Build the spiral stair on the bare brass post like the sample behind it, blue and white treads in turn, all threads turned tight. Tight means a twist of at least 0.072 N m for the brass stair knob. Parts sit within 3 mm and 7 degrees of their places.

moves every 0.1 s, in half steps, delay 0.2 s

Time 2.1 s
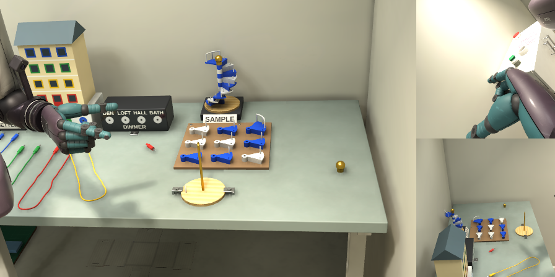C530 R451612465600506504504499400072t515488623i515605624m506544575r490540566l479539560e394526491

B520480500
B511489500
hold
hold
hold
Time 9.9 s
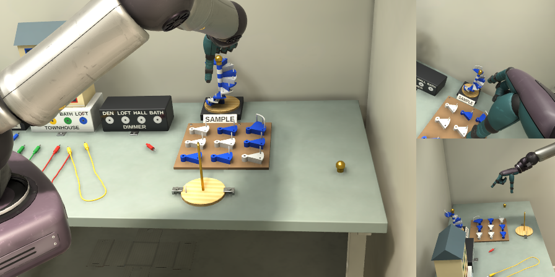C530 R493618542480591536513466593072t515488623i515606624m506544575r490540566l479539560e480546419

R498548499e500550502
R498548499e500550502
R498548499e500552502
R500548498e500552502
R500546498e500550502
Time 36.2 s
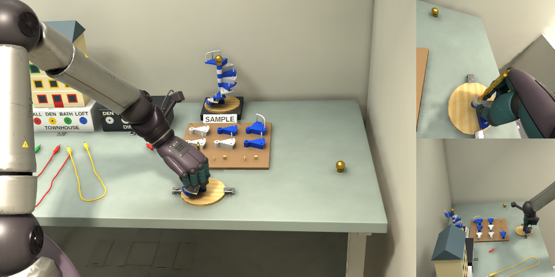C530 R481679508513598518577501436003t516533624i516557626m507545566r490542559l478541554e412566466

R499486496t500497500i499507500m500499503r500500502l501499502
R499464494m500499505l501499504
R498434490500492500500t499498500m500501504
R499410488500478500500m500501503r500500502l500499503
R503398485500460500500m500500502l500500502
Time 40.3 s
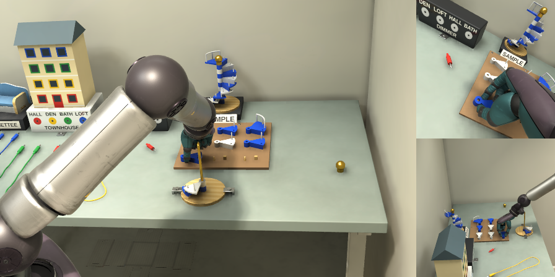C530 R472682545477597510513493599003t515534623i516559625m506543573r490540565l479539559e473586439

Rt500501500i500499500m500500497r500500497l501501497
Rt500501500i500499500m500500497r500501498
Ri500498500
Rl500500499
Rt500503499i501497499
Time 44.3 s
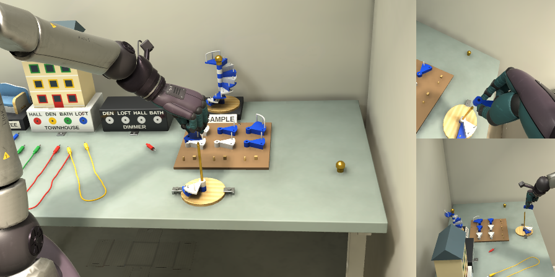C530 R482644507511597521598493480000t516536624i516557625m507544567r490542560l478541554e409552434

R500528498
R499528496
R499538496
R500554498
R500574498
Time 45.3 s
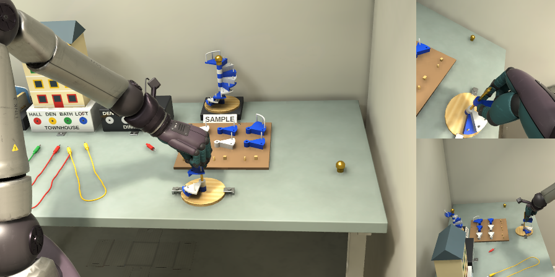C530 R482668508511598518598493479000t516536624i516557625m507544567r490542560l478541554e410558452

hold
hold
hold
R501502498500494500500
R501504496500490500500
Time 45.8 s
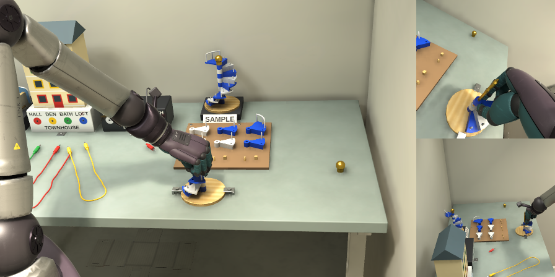C530 R482671508511598518598493479000t516536624i516557625m507544567r490542560l478541554e410559455

R501508496
R501512496500494500500
R500518498500496500500
R500520498500496500500t500503500m500500501
R500512498500496500500
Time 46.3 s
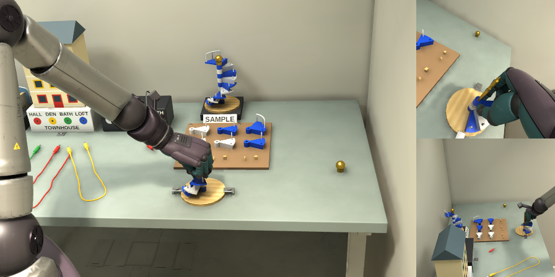C530 R482673507510598519599493484000t516536624i516557625m507544567r490542560l478541554e410559456

hold
R500500498
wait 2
Rt500501500i501498500
Rt500499500i500499500
Rt500498500i500502500
hold
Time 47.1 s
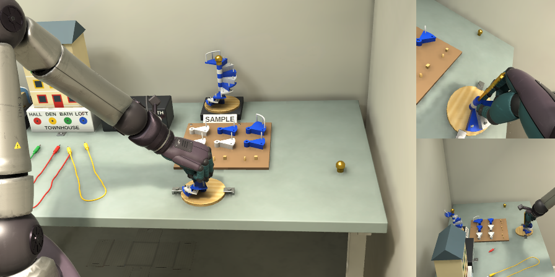C530 R482675508510598519599493486000t516535624i516558625m507544568r490542560l478541554e410560457

hold
hold
R501486496t500494500i499505500m500500502r500500502l500500501
R501462494t499493500m500499503l501498503
R502430489500492500500t499495500i499505500m500500505l501499504
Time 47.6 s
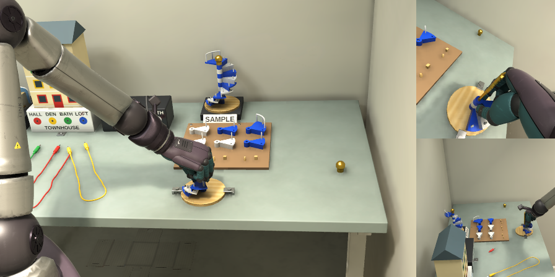C530 R482675508509598519599493486004t516533624i516560625m507544568r490542560l478541554e410560457

R503402485500480500500t500499500m500499503r500500502l501499503
R508386482500464500500m500500502r500500502l500500502
R510380483500448502500t500501500m500500502r500500502l500500502
R513392495500438500500r500500502
R517420519501436498500
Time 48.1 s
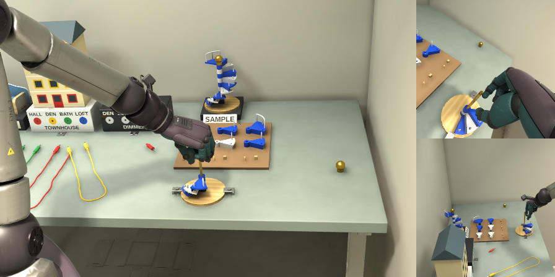C530 R483655505505598520600494504010t515529624i515565625m507543573r490542563l479539559e410552436

R517452545503436495500r500499501
R520490575504436493500r500499501
R524520599506434492500
R525538613508434492500r500499501
R527546619509434494500
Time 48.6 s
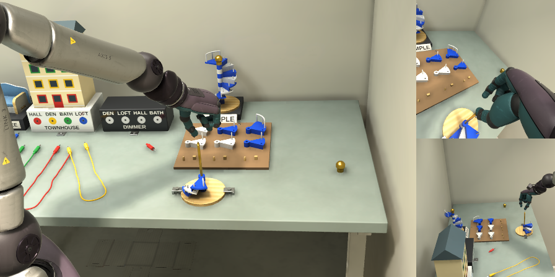C530 R486646516498597522586490550010t515529624i515565625m507543574r490541565l479539560e417552431

R525546620511434495500
R523544622512434497500
R523544622514434499500
R523546620512434499500e677642519
R523564605502438501500e648654541
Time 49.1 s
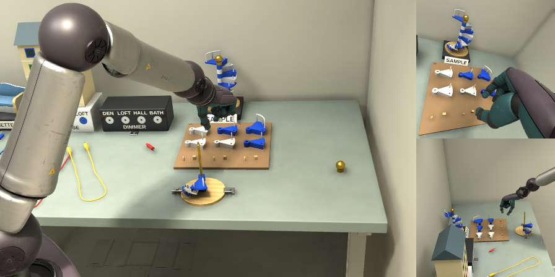C530 R491656543489596525552484584010t515529624i515565625m507543574r490540566l479539560e455567435

R519580586493442506500e610654564
R509588555483454506500
R503580528481468507500
R498552509486482503500
hold
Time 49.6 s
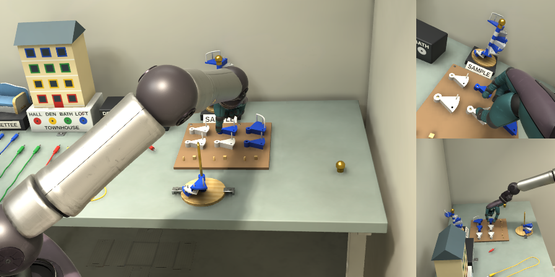C530 R495672560478596514517490598010t515529624i515565625m507543574r490540566l479539560e477595447

hold
hold
R498514499500500498500
R498530499500498498500t500503500i500497500
R497540497t500504499i500497499m499500499r500500499l500500499
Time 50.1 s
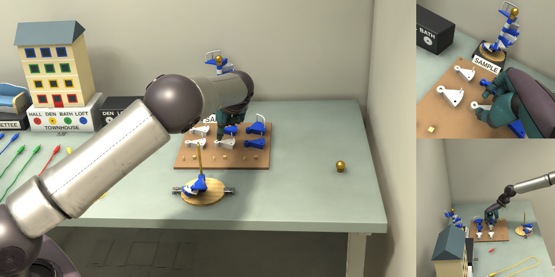C530 R495675560477597510514493599010t515529624i515565625m507543574r490540566l479539560e478598449

R500536498t500502500i500497500m499501500r499500500l500499500
Rt500503499i500498499r500500499
R500508498t500500501i500500501m500500501r500500501
Rt500503500i500498500m501500500r501500500l501500499
Ri500498501l501501500
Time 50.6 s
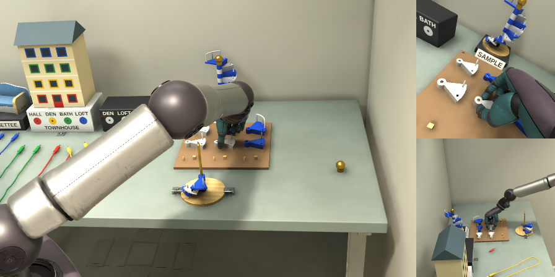C530 R495682560477597510513493599005t515533624i515562625m506544574r490540566l478539560e479601450

Rt500505500i501496500
Ri501496500m499500500r499500500
Rt500504500i501495500
Rt500501499i500498499
Rt500505498i500494498m500500499r500500499l500500499
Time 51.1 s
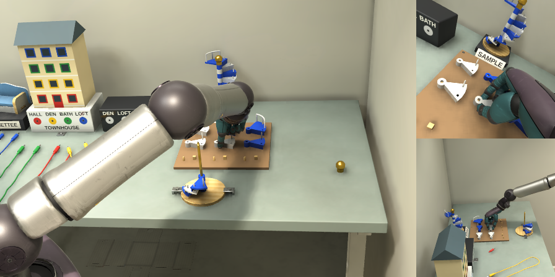C530 R494682560477597510513493599000t515536625i516558626m506544574r490540566l479539560e479601450

Rt501510496i501490496m500500497r500500497l500500497
Rt501510497
Rm500500497r500500497l501500497
Rm500500497r500500497l501501498
Rm500500497l501501498
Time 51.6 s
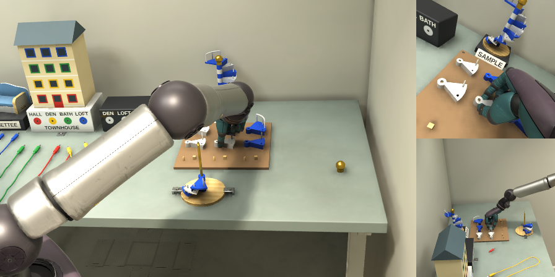C530 R494682560477597510513493599000t515537624i516557625m506544571r490540563l479540557e479601450

Rm500500497r500500497l500500498
hold
Rm500500497r500501497l500500498
R500496498
R500480498m500500497r500501498l500501498
R499460496
R498432492500504500500m500501497r500501499
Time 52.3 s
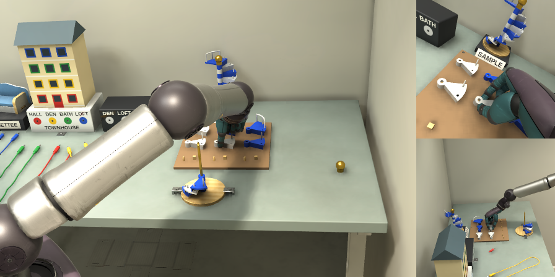C530 R495681560477597510513493599000t515537624i516557625m506544565r490541558l478540553e479601450

R496412484500510500500
R491400463500526500500
R485396438500542500500r499501499l500501499
R482396418500556500500
R480398410500562500500
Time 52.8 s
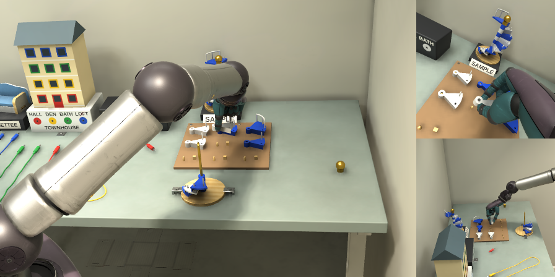C530 R493664555479597513525493596000t515537624i516557625m506545563r490542556l478541551e471585443

R479406404500564500500
R476416399498566500500
R473436387498568500500
R471454379498568500500
R471476371500566500500
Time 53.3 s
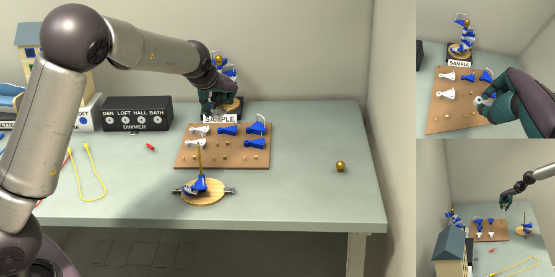C530 R489645535487597521567493574000t515537624i516557625m506545563r490542556l478542551e439558433

R472488375500562500500
R476496393500552500500
R482500416500540500500
R490502449498524500500
hold
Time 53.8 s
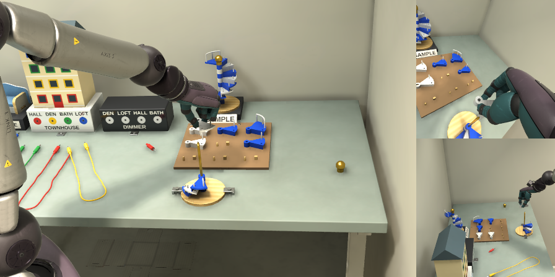C530 R484642510497597526592493538000t515537624i516557625m506545563r490542556l478542551e413550424

R499500494
hold
hold
hold
R498516499498504499500
R496530499496508499500
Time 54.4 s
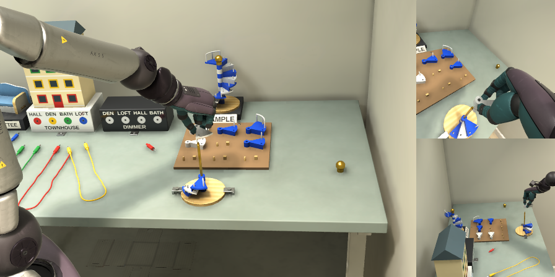C530 R483642508498597525594494534000t515537624i516557625m506545563r490542556l478542551e412550423

R496538499
R498532499
R500526498498502500500
R500526498
R500532498
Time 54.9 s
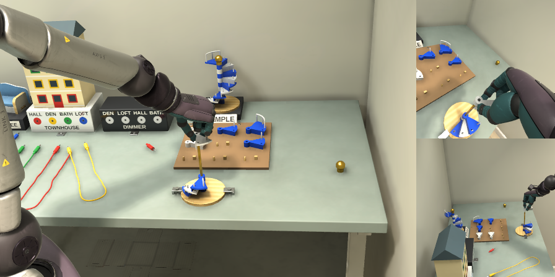C530 R483648508499597523595494531000t515537624i516557625m506545563r490542556l478542551e414551427

R500542498
R500560498
R500576498
R500574498e508516566
R500560498e498516560
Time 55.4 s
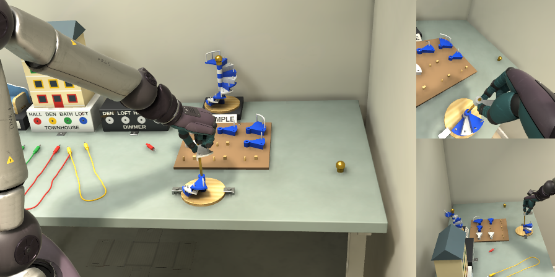C530 R483657508499598522595494530000t515537624i516557625m506545563r490542556l478542551e416552435

R499536496502500500500e494512543
R499518496
hold
hold
hold
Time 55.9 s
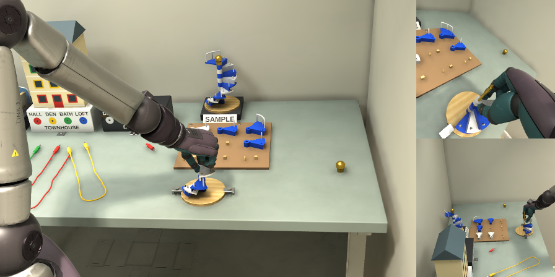C530 R483668508499597523595494530000t515537624i516557625m506545563r490542556l478542551e415555443

hold
R500500498500498500500
R501504498500494500500
R501508498
R499512496e486508528
R499518496500498500500e504506516
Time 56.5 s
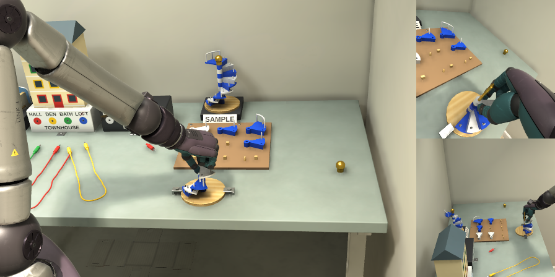C530 R483668508499597522595494532000t515537624i516557625m506545563r490542556l478542551e415555445

R498520499500496500500e527504500
Re534500488
hold
R500498498
hold
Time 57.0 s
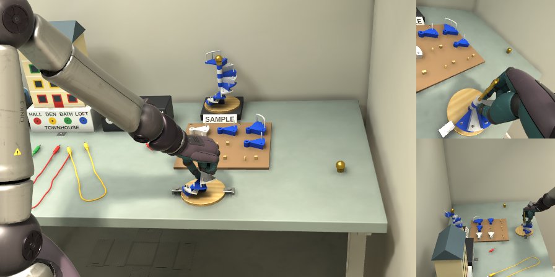C530 R483672508498597522594494534000t515537624i516557625m506545563r490542556l478542551e418556445

hold
Rt501507498i501494498r500501500
Rt500502499i500498499
Rt500499500i500501500r500499500
Rt500498500i500502500r500499500
hold
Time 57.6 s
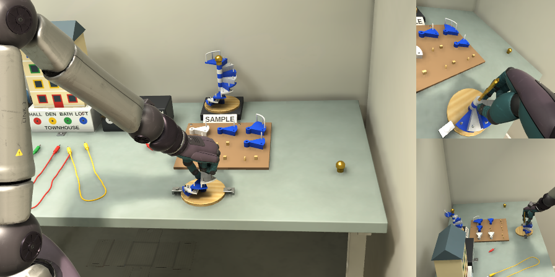C530 R483672508498597522594494534000t515536624i516558625m506545563r490542556l478542551e419556445

Rt500499500
R499498496t500495500i499505500m500500501r500500501l500500501
R501488494t500495500m500499505r500499502l501498504
R501472496t500495500m500499504r500499506l500499503
R503458495m500500505l501498505e481488474
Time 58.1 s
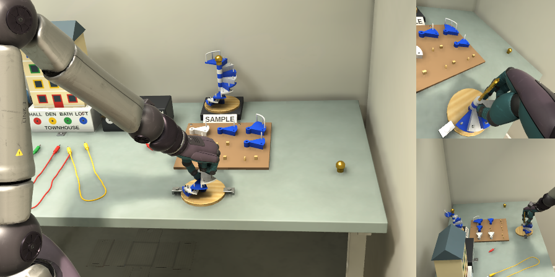C530 R483672508498597522594494534007t515532624i515563625m506545564r490541557l478541552e418556445

R503446495500496500500i500501500m500500502l500500503e509482436
R505436488500492500500m500498505r500500502l500500503
R506424484498486500500r500500502l500500502
R505420486500482500500m500499504r500500502
R506424492500476500500r500500502e503490427
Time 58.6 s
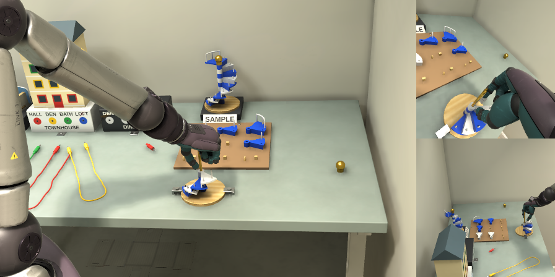C530 R484660506498597523592494538010t515529624i515565625m506542571r490540563l478540558e418552433

R507428494500474500500m500501502r500500502l501500501e495492444
R510430500500470500500r500500502e497496455
R523454527501462498500
R542482562505454497500m500501501l500499501
R555514590507450494500
